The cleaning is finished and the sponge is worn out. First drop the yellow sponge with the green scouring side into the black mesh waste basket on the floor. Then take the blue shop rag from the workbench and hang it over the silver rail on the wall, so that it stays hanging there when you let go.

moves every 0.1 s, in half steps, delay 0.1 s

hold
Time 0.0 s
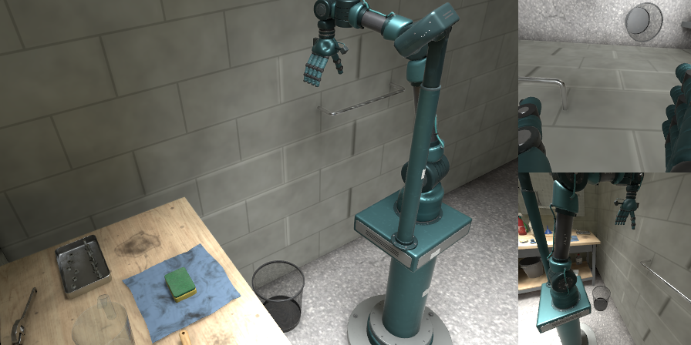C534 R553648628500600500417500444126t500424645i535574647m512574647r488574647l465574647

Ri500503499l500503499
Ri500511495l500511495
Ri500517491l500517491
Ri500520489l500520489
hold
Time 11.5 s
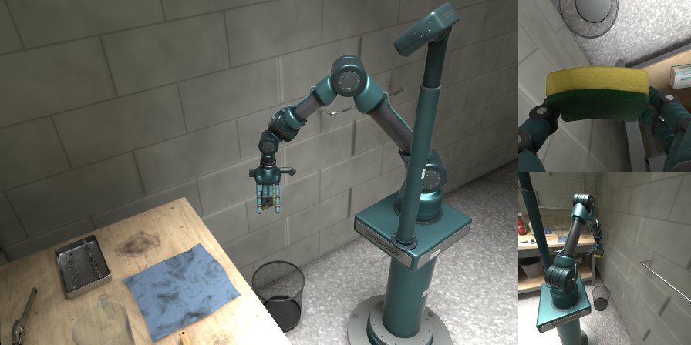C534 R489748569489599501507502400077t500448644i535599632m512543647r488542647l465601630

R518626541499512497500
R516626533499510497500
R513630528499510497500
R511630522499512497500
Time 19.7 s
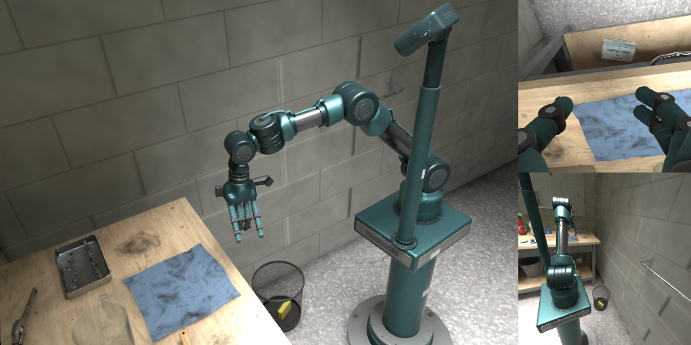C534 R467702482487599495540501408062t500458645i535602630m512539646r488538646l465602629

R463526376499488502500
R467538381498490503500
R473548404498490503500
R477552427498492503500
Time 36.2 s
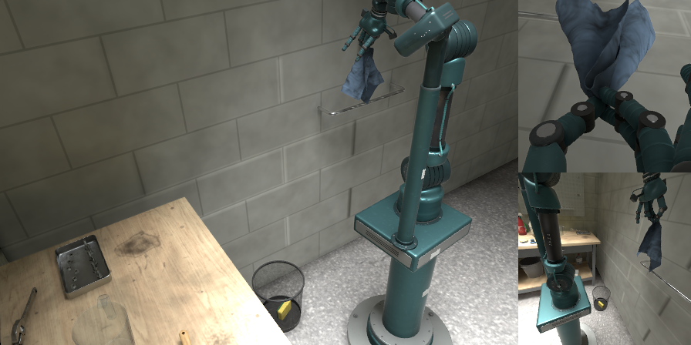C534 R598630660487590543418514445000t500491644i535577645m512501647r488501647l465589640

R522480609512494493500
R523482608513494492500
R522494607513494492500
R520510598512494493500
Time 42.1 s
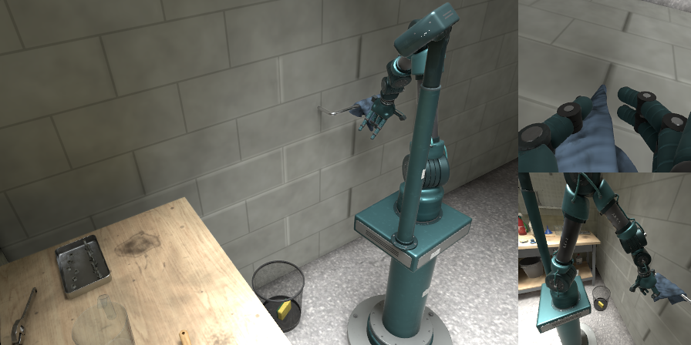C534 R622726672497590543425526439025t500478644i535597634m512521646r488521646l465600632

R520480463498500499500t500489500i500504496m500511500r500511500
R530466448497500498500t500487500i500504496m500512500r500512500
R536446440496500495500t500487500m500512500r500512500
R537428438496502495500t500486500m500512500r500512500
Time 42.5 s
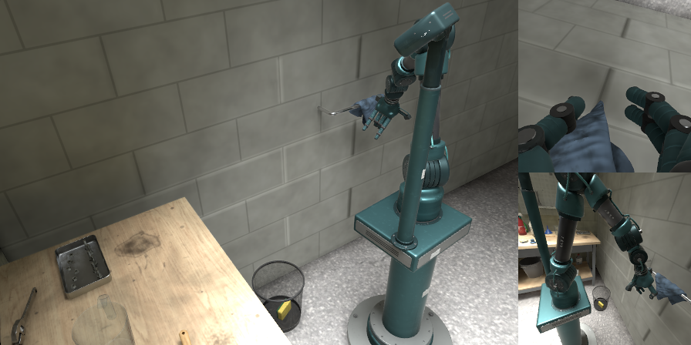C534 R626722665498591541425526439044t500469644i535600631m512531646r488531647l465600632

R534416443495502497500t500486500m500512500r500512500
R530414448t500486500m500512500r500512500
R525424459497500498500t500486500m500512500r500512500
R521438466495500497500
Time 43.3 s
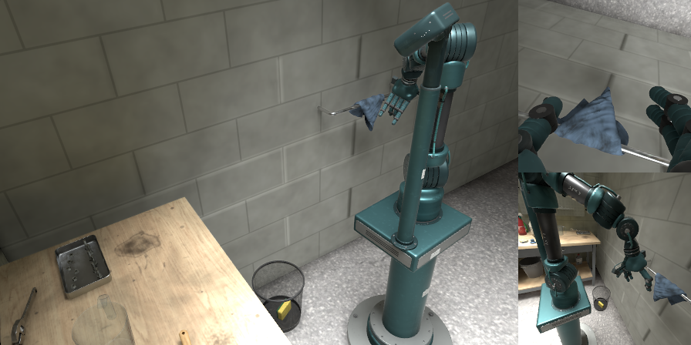C534 R636696647502593537426526438088t500446645i535602629m512553647r488552647l465600632

hold
hold
hold
hold
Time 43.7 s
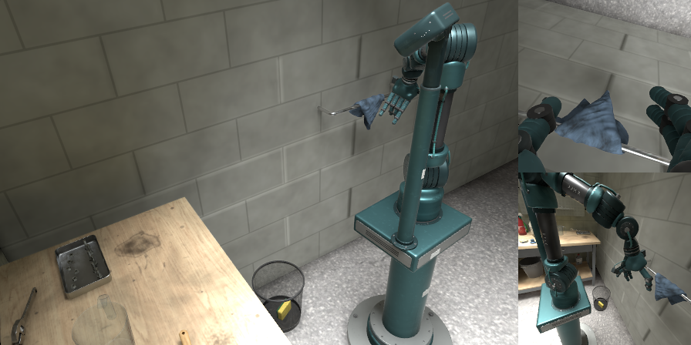C534 R636695647502593537426526438089t500445645i535602629m512553646r488553647l465600632

hold
hold
hold
hold
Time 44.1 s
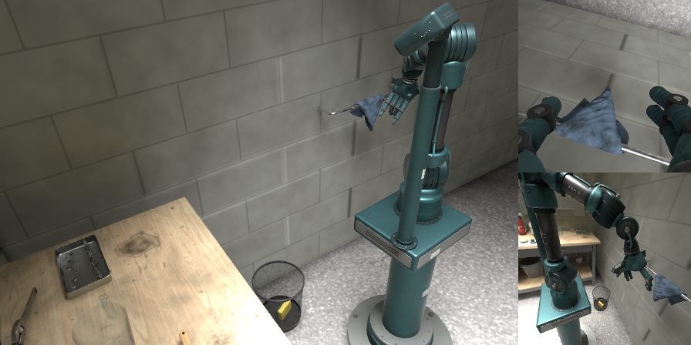C534 R636695647502593537426526438089t500445645i535602629m512553646r488553647l465600632

hold
hold
hold
hold
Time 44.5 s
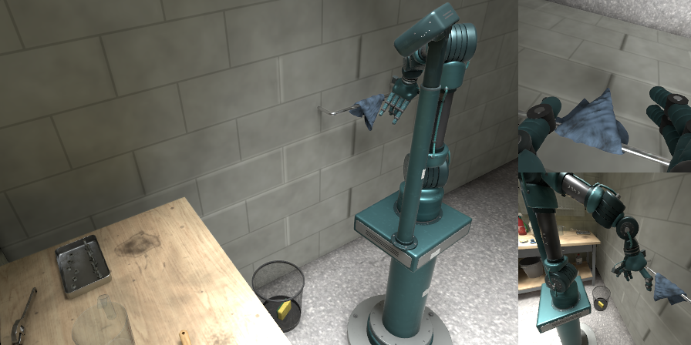C534 R636695647502593537426526438089t500445645i535602629m512553646r488553647l465600632

hold
hold
hold
hold
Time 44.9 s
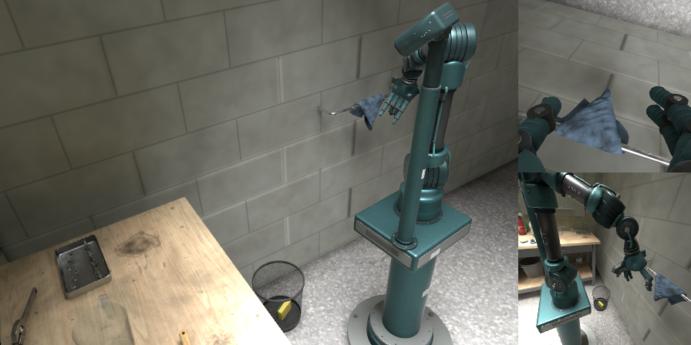C534 R636695647502593537426526438089t500445645i535602629m512553646r488553647l465600632

done
